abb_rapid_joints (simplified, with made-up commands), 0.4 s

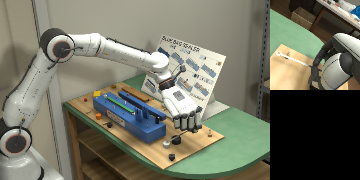R joints 10 29 90 -64 70 89, 673 -245 61, 10 -3 -99, -7 -100 2, 0, tips 24 55 154, 27 76 156, 9 64 89, -14 61 80, -31 59 72. Torso joints 457. Base. Camera -321 -1293 960, 52 73 -44, 80 -60 -5
MoveAbsJ [10.3,28.6,90.1,-63.8,69.8,89.2], v10, fine, tool0;
g_MoveTo 0.0;
Set_thumb [24.4,54.7,154.2];
Set_index [26.6,76.3,156.4];
Set_middle [9.4,63.7,88.5];
Set_ring [-14.2,60.6,79.6];
Set_little [-31.0,59.2,72.2];
Set_torso [457.2];
Set_base [0.0,0.0,0.0];

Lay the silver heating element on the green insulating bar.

MoveAbsJ [6.6,17.0,98.0,-61.4,65.5,79.9], v300, fine, tool0;
Set_thumb [25.2,59.1,152.1];
Set_index [27.4,72.0,154.1];
Set_middle [9.4,63.3,88.7];
Set_ring [-14.6,60.4,79.7];
Set_little [-30.3,58.9,72.7];
Set_base [-0.1,-0.2,0.0];
